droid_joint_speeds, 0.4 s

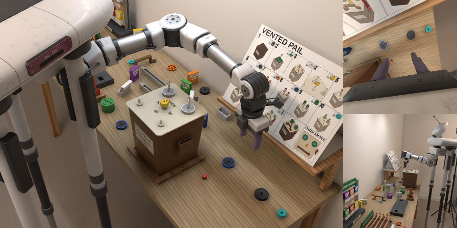R joints 32 100 94 86 86 86 95, 407 -565 234, 9 -5 -99, -55 -84 0, 60. Torso joints 676. Base. Camera -512 -776 1117, 67 36 -65, 49 -87 1

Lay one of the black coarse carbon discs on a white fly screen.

[0.49, -0.27, 0.19, -0.76, 0.16, -0.18, 0.34, 0.46, 0.000, 0.000, 0.000, 0.000]
